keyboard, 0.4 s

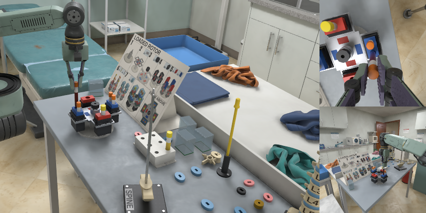R -251 582 1199, 0 100 0, -95 0 -30, 14. Base. Camera 788, 4 48 88, 100 -8 0

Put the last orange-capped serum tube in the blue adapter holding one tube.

> f44 x2
